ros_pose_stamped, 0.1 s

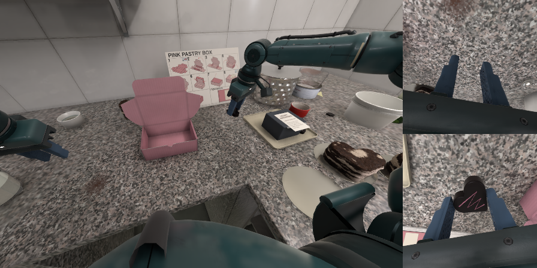R 526 -271 124, 18 9 -98, -50 86 -1, 45. L 424 290 139, 34 0 -94, 0 100 0, 31. Base. Head -15 42. Camera 110 -22 412, 72 -19 -67, -26 -97 0
right_pose: {position: {x: 0.5261, y: -0.2707, z: 0.1245}, orientation: {x: -0.259, y: 0.960, z: 0.022, w: 0.100}}
right_gripper: {position: 0.0445}
left_pose: {position: {x: 0.4238, y: 0.2898, z: 0.1393}, orientation: {x: 0.001, y: 0.985, z: 0.001, w: 0.174}}
left_gripper: {position: 0.0305}
base: {forward: 0.0000, left: 0.0000, turn_left: 0.000}
head: {pan: -0.264, tilt: 0.734}

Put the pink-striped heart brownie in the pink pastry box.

right_pose: {position: {x: 0.5103, y: -0.2198, z: 0.1246}, orientation: {x: -0.223, y: 0.969, z: 0.021, w: 0.099}}
right_gripper: {position: 0.0440}
left_pose: {position: {x: 0.4240, y: 0.2898, z: 0.1394}, orientation: {x: 0.001, y: 0.985, z: 0.001, w: 0.174}}
base: {forward: -0.0002, left: 0.0002, turn_left: 0.000}
head: {pan: -0.266, tilt: 0.733}
